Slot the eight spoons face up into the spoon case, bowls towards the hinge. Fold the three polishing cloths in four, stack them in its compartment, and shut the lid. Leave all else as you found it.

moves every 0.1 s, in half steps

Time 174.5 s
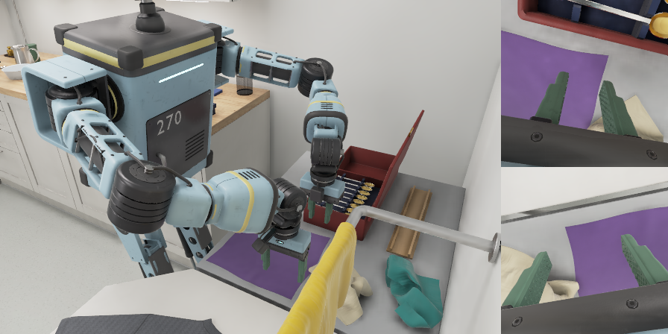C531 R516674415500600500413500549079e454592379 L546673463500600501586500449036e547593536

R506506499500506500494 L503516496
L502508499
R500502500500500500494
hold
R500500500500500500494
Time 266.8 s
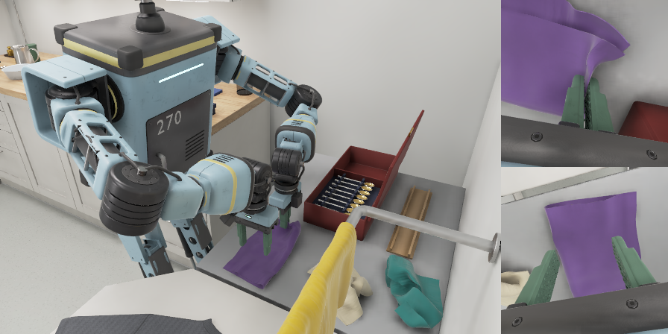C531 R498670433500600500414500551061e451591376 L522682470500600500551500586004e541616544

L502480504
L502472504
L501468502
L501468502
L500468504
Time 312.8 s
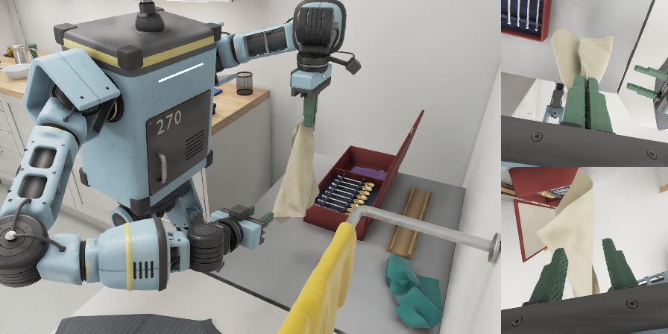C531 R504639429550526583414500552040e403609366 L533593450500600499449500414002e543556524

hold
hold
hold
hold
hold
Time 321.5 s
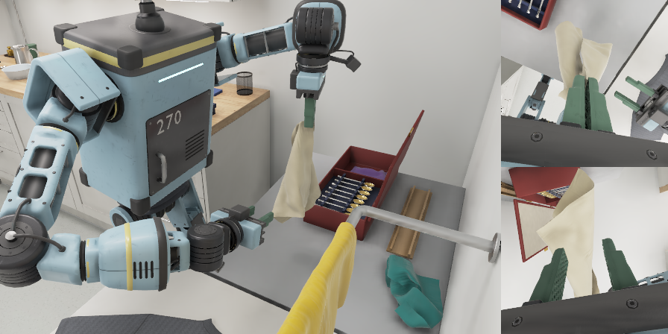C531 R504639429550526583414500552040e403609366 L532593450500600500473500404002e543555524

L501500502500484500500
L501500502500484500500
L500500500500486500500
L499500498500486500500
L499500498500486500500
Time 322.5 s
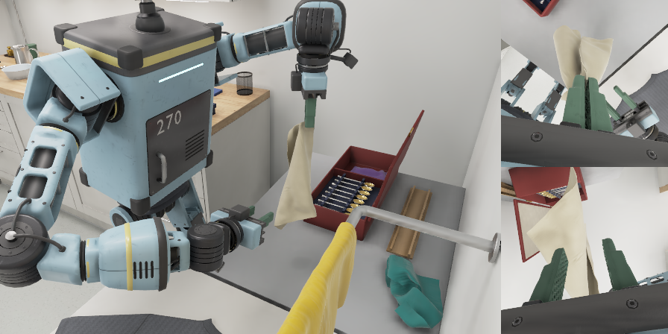C531 R504639429550526583414500552040e403609366 L532593450500600500500500400002e543554524

L500500500500488500500
L500500500500490500500
L500500500500490500500
L500500500500492500500
L500500500500494500500
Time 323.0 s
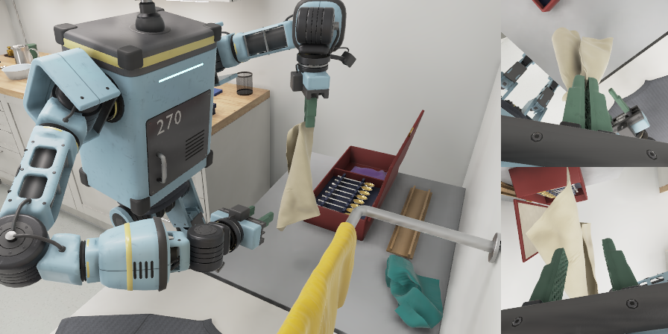C531 R504639429550526583414500552040e403609366 L532593450500600500510500401002e542554524

L500500500500496500500
hold
L500500500500498500500
hold
hold
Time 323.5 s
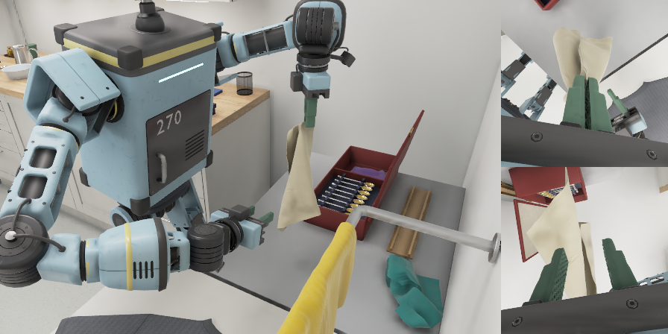C531 R504639429550526583414500552040e403609366 L532593450500600500513500401002e542554524

hold
hold
hold
hold
hold
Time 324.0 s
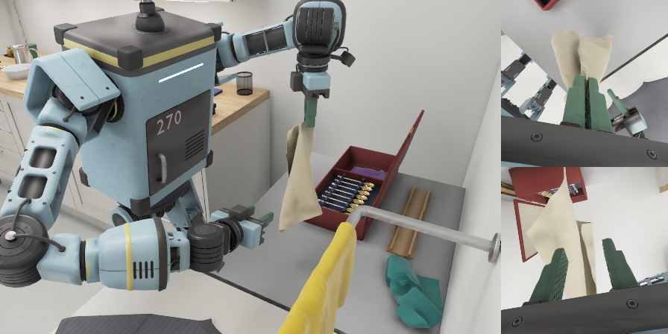C531 R504639429550526583414500552040e403609366 L532593450500600500513500401002e542554524

hold
hold
hold
hold
hold
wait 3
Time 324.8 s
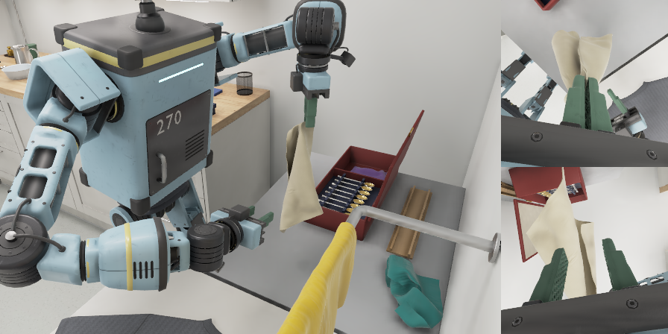C531 R504639429550526583414500552040e403609366 L532593450500600500513500401002e542554524

hold
hold
hold
hold
hold
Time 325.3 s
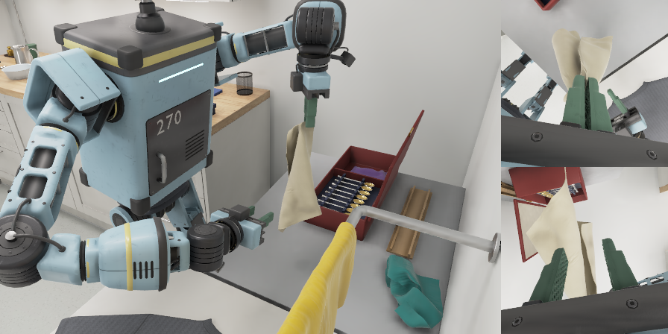C531 R504639429550526583414500552040e403609366 L532593450500600500513500401002e542554524

hold
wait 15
R501500502502502499500
R501500506502504499500
R499502512503506496500
R499504516504510496500
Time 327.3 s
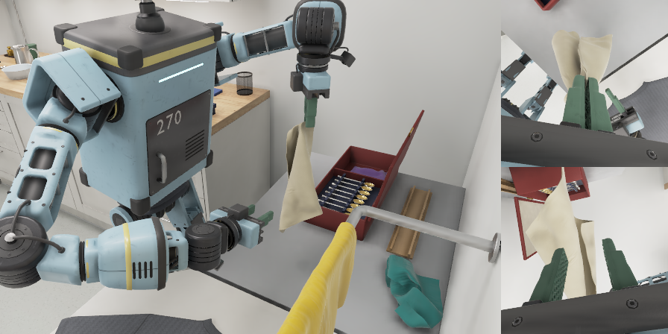C531 R504639431553524581416501555040e402610366 L532593450500600500513500401002e542554524

R501504520506514495500
R500504522506514495497
R498504523506514495500
R500504522506516495500
R501504524508516494500
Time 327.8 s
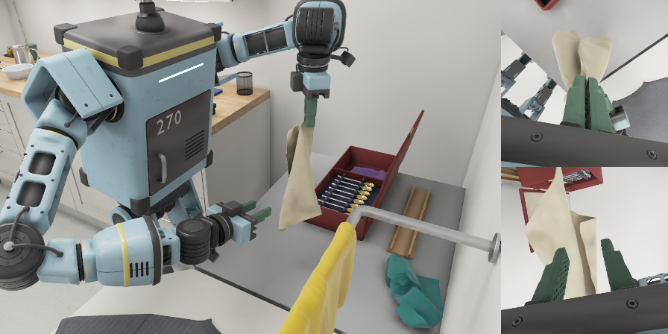C531 R504640437566516574425501566037e398615369 L532593450500600500513500401002e542554524

R501504524508516494500
R500504522506514495500e484534521
R501502520504512496500e487532520
R507502519503510496500e497526517
R511504517504506498500
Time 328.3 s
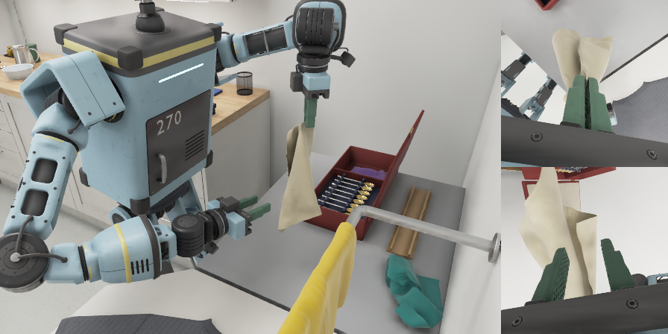C531 R505641443574509566433501575037e395623374 L532593450500600500513500401002e543554524

R513500516502504499500
R514502515
R516502514
R516502514
R518500513
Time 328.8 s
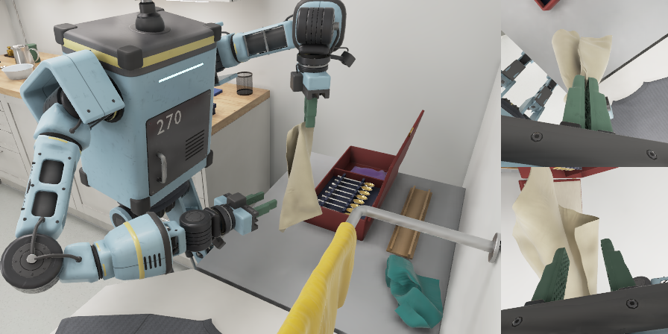C531 R509641447575509565434500575037e400625375 L532593450500600500513500401002e542554524

R516500514
R513502513
R512502510
R510500506
R506500504
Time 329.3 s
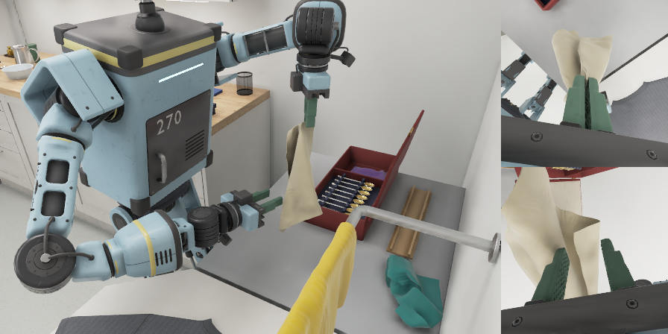C531 R512641450575509566434500575037e405625375 L532593450500600500513500401002e542554524

hold
hold
hold
hold
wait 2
R501500502
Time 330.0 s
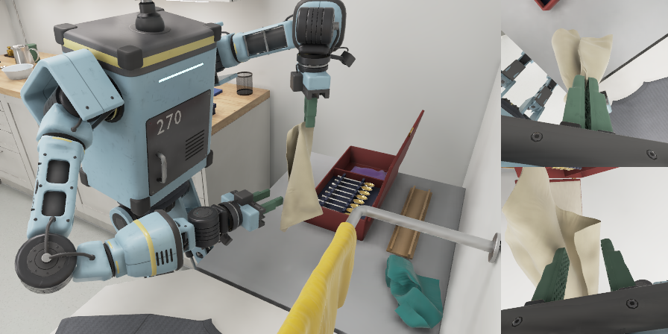C531 R512642450575509566434500575037e406625375 L532593450500600500513500401002e542554524

R504500504
R507500505
R510502506
R512502510
R513500512
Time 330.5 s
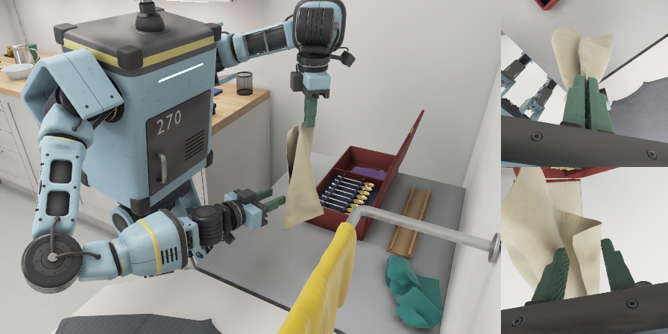C531 R514642452575509566434500575037e408626375 L532593450500600500513500401002e542554524

R514500511
R516502510
R515502513
R513500513
R515500513
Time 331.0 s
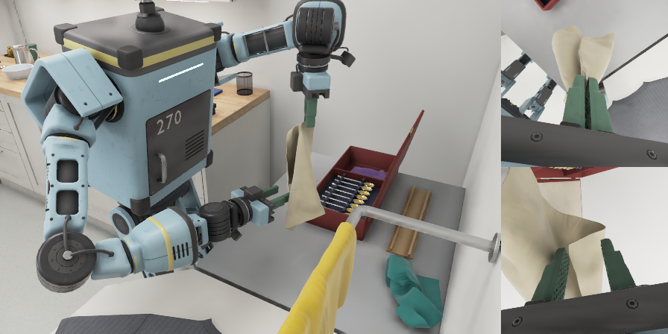C531 R518642455575509566434500575037e414626376 L532593450500600500513500401002e542554524

R514500511
R512502510
R509500509
R506498508
R504500504
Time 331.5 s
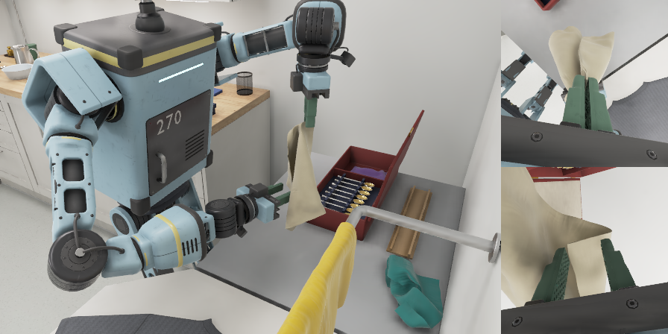C531 R521642458575509566434500575037e419625377 L532593450500600500513500401002e542554524

hold
hold
hold
hold
hold
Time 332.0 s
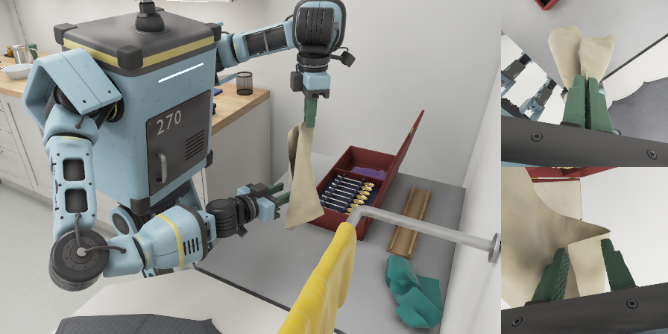C531 R522642458575509566434500575037e419625377 L532593450500600500513500401002e542554524

hold
hold
hold
hold
hold
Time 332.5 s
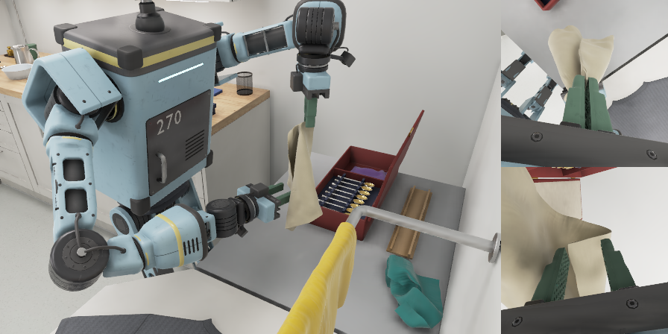C531 R522642458575509566434500575037e419625377 L532593450500600500513500401002e542554524

hold
hold
hold
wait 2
R501500502502502499500
R501500502502506499500
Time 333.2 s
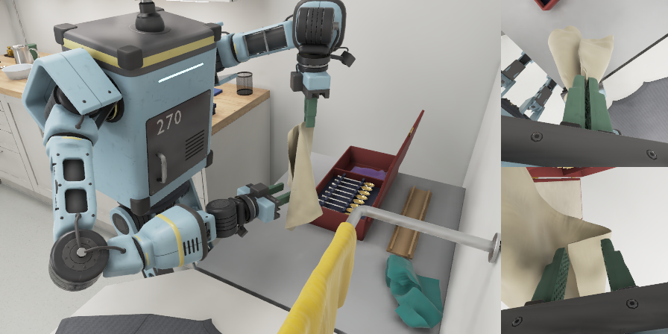C531 R522642458575509565434500575037e419626377 L532593450500600500513500401002e542554524

R501500502500508500500
R501498502500508500500
R501500502500510500503
R502500504500510500500
R502500504500510500500e507500501
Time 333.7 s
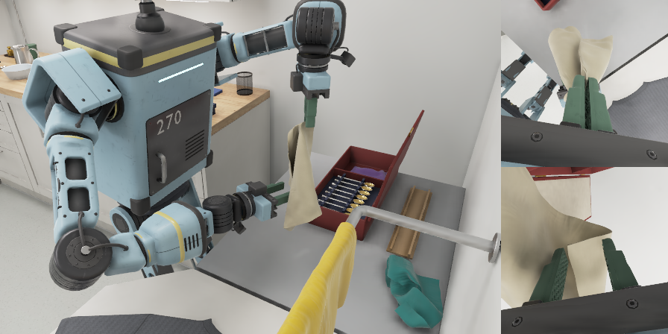C531 R522642459581509558441500581040e421624377 L532593450500600500513500401002e542554524

R502500504500510500500e505502502
R501500502500510500500e505502502
R503498501499512498500
R501500502500510500504
R499500503500510500500
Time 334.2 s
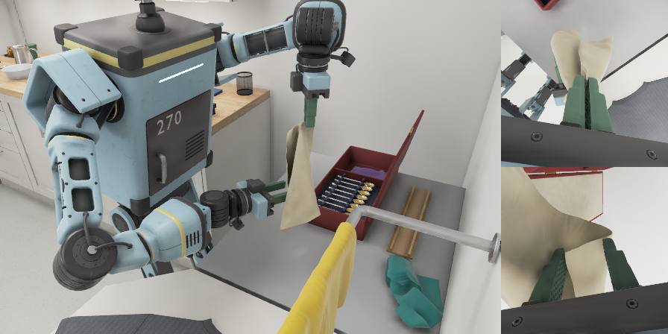C531 R523642459586509550450500587044e422625377 L532593450500600500513500401002e543554524

R501500502500508500500
R501500502500506500500
hold
R501500502
hold
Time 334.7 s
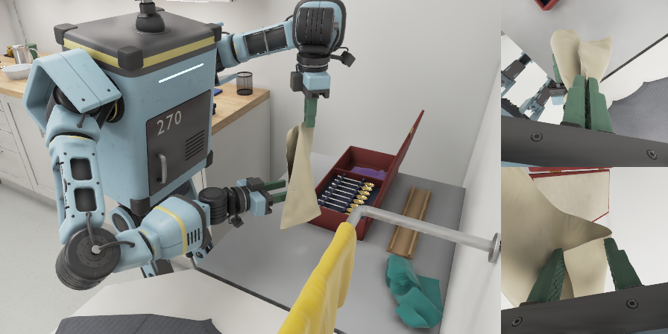C531 R523642460588508546454500589044e423625378 L532593450500600500513500401002e543554524

hold
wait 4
R500500500500500500497
hold
R503502501500500500494
hold
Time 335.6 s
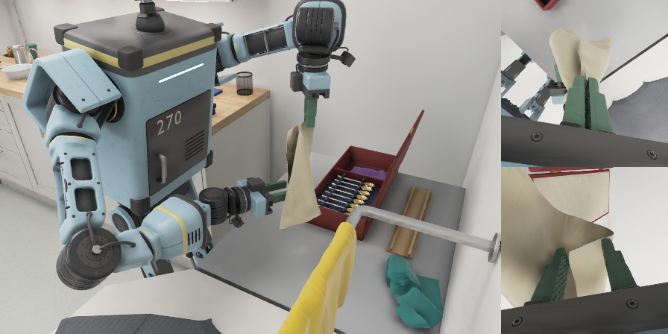C531 R523642460588508546454500589038e423626378 L532593450500600500513500401002e543554524

R503502501500500500494
R503502501500498500500
R502502499500494500493
R501500497500492500500
R501500497500492500493
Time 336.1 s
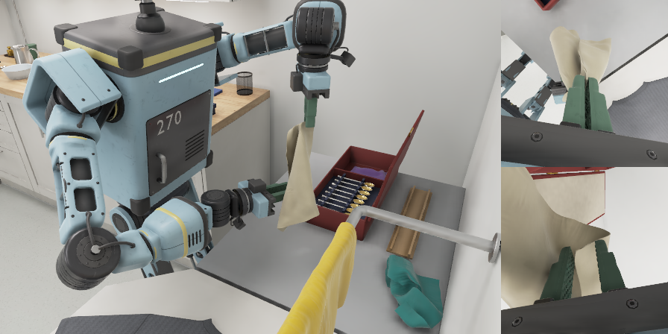C531 R524643460586508550450500587019e423625378 L532593450500600500513500401002e543554524

R501500497500492500500
R501500497500492500494
R501500497498490501500
R500502500500490500496
R500500500500492500500
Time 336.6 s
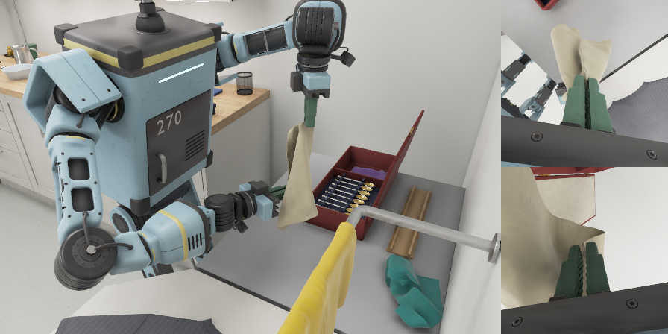C531 R524643460582509557443500582006e422625377 L532593450500600500513500401002e543554524

R500500500500492500497
R501500497500490500500
R499502498501492502500
R500500500500494500500
hold
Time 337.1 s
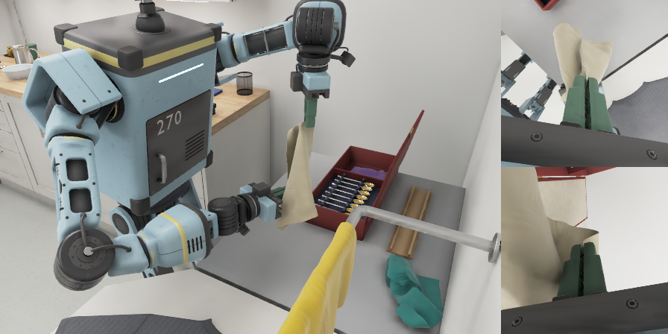C531 R524643459577509563437500578002e421626378 L532593450500600500513500401002e543554524

hold
hold
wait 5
R498500496499498503500
R496498496497498504500 L499500503500498500500
R492498493496498504500 L498502505500496500500
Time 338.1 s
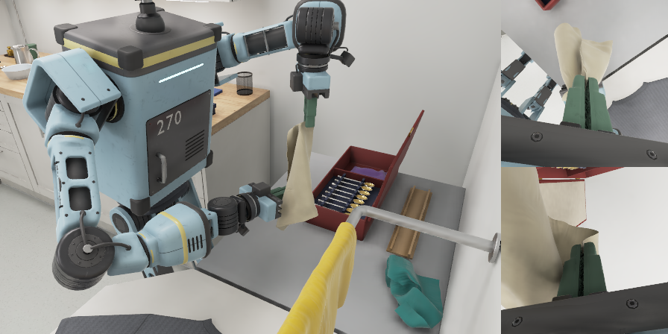C531 R523642459577511563436500577002e422623376 L532593451500600500514500401002e543554525

R487500491494498505500 L496502509500494500500
R482498487493496508500 L495504512500492500500
R479498484492494511500 L495504512500490500500
R475498481488494513500 L494504514500488500500
R471498479487494513500 L493504517500486500500
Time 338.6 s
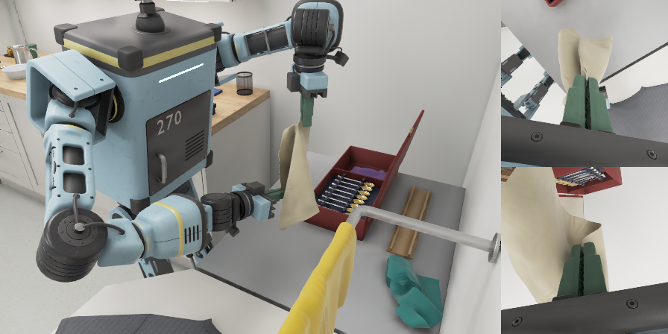C531 R518642455573522565434501575002e424608369 L531594453500600500521500402002e544554527

R472496476487494513500 L493504517500488500500
R471498479487494515500 L493504517500488500500
R471498479487494515500 L493504517500486500500e502494517
R471498479487494513500e509416491 L493504517501486502500
R471496479487492513500e511416495 L493504517501488502500
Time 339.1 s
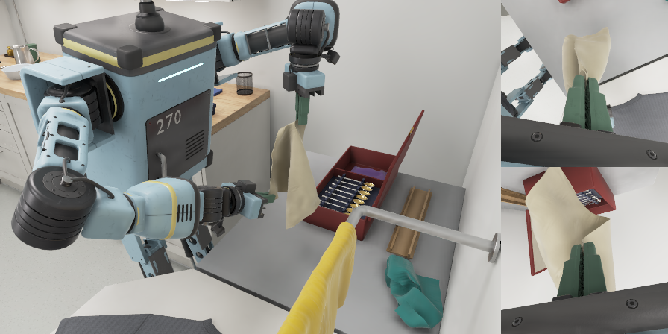C531 R509642448565541565429501571002e426586363 L529595459500600500535500406002e545554532

R472498480487492515500 L491510518500488500500
R476496483486494516500 L491508518500486500500
R477492485485494514500 L492508520503486501500
R475492486486494516500 L490512521503486501500
R474492488486494516500 L489516519501486502500
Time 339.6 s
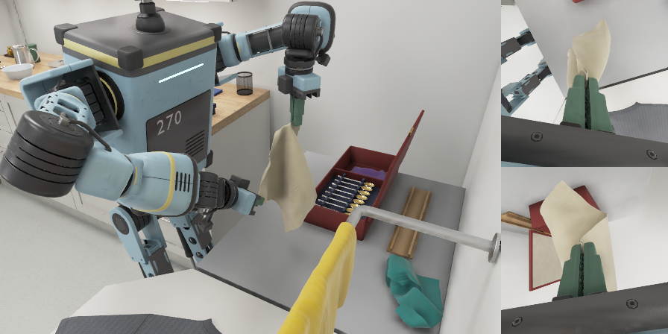C531 R502640443554558561425499566002e429564365 L526598464499600501546501411002e546555536

R476490487484494517500 L490516521501484502500
R478490491484492517500 L488518521502484504500
R483490493487494515500 L489516519502488504500
R483492493488496513500e501464515 L492512515503490501500
R482492491488496513500e492482506 L492512515503490501500
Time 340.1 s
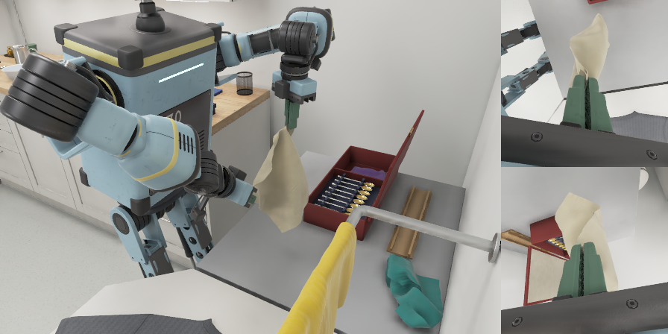C531 R497638441543570557422497563002e432546371 L524602469497600502556503417002e547556540

R477492485484494517500e486482503 L490514516501488502500
R473490482480494519500e483482502 L489518519502486504500
R479486488481496516500e485486501 L488516521504484503500
R479490493486496516500e491494500 L488520521504486503500
R481488494486494516500e493494499 L489520519501488502500
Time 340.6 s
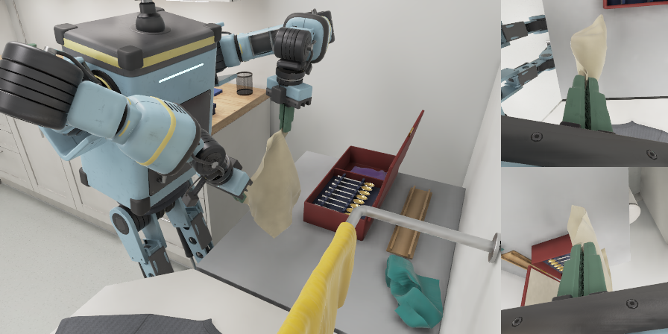C531 R490635437528584546420494559002e428542372 L520607474494600504567507426002e548558544

R480490496486494516500e501500502 L488522517502488504500
R484488499487494513500e500500500 L486518516504488503500
R485490501488494513500e505502502 L488522517504490503500
R486490503488496513500e510496506 L487524515503492501500
R487490504488496513500e513492509 L487524515503492501500
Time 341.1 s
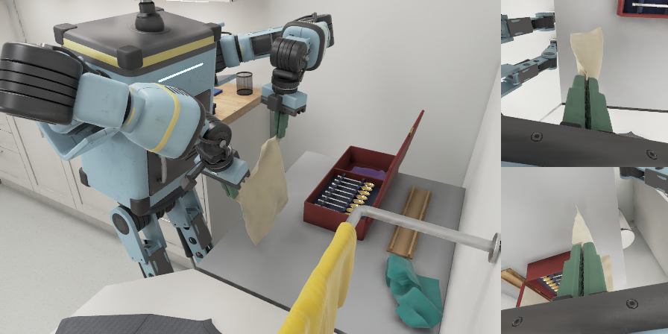C531 R486631437514592536418491556002e429542372 L517614479492600505574510433002e549561547

R487488506488494513500e517490512 L487522515504492503500
R487488506488496513500e517492512 L489522514502490504500
R487488504487496513500e517492512 L487522515501490502500
R487488504488494513500e518490513 L487524515504492503500
R487490504488494513500e518486513 L487526515504492503500
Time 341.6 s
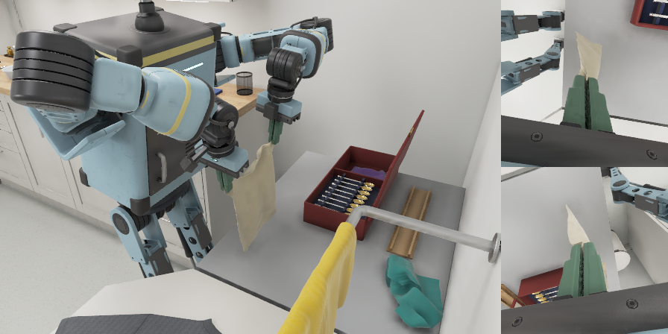C531 R482628439501597525416487553002e433539376 L513620483489599507579513440002e549564549

R487488504488496513500 L489522514504492503500
R487486506488496513500 L487520515504492503500
R487488504487494511500 L487522513502492504500
R488490504489494510500 L488522513501492502500e500504509
R490490503491496509500 L490520512503492501500
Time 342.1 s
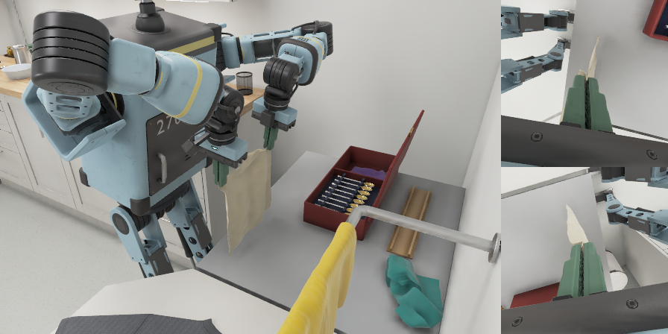C531 R478625440490599514415484551002e438534381 L510626487486599508583516447002e550567551

R492492502493498508500 L491514509
R492494502493498508500 L493512508501496502500
L496508506
R498498501497498504500 L497504504501498502500
L498502501
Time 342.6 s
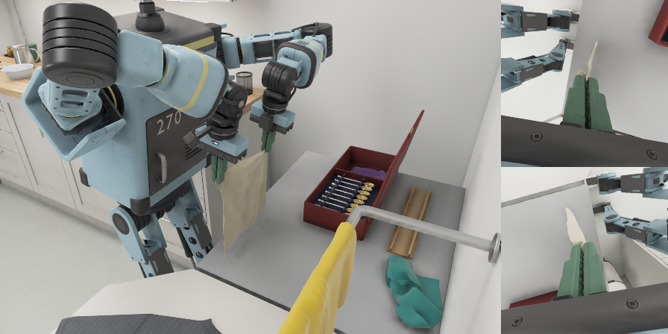C531 R477624440485598509415483551002e441532384 L509629488485598509584518449002e550568552

hold
hold
hold
hold
hold
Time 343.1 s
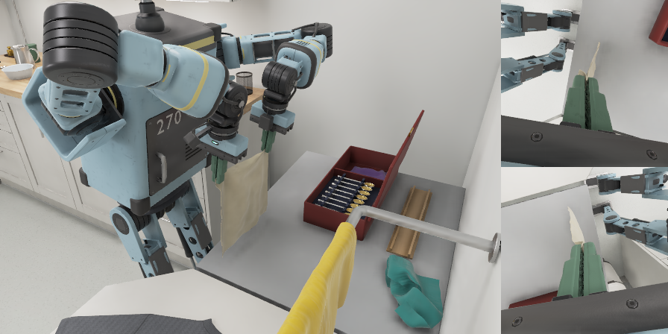C531 R477624440485598509415482550002e441532384 L509629488485598509584518449002e550568552

hold
hold
hold
hold
hold
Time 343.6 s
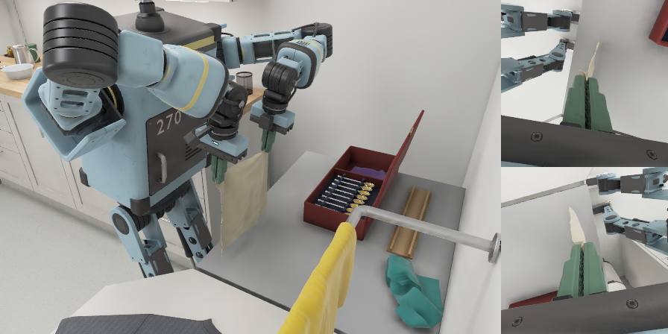C531 R477624440485598509415482550002e441532384 L509629488485598509584518449002e550568552

hold
hold
hold
hold
hold
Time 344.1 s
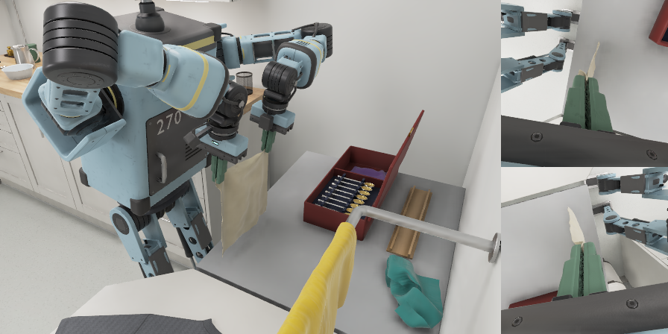C531 R477624440485598509415482550002e441532384 L509629488485598509584518449002e550568552

hold
hold
hold
hold
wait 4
R502502499 L502502499
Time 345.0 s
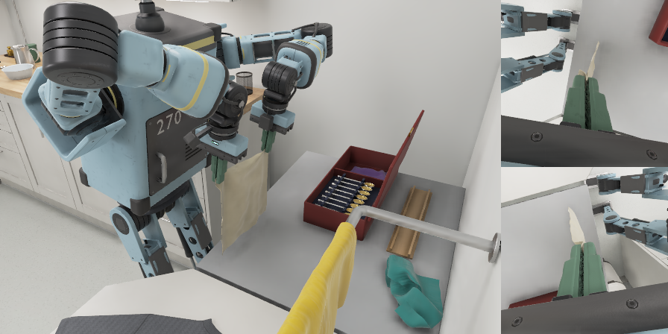C531 R477624440485598509415482550002e441532384 L509629488485598509584518449002e550568552

R504506498 L505506497
R508512494 L509510496
R512516492 L512512492
R515520490 L515516490
R519520488 L519520488
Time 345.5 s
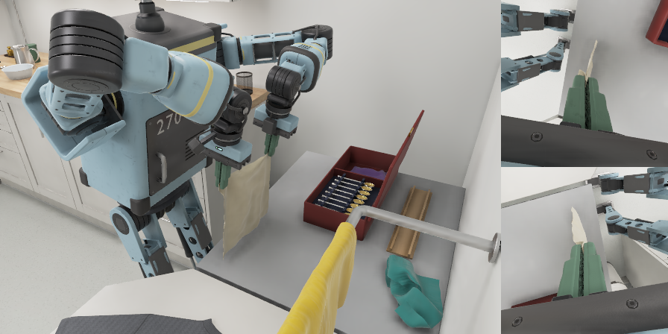C531 R479627439485598509415482550002e443535384 L511631487484598509584518449002e550570552

R521522487 L521522487499500498500
R521522485e514512502 L522522487
R525524483 L524522486
R528524484 L526522485
R527522482 L526520485
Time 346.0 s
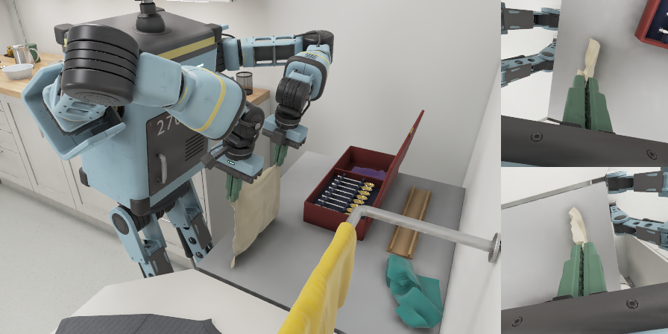C531 R486633434485598509415482550002e447540383 L518638483485599509584517449002e551574550

R527522482 L526522485
R527524482499500498500e513528494 L526524485
R527526482e511536490 L526526485499500498500
R528528484498500496500e512534492 L525528483498500496500
R528530484e513524500 L525530483498500496500
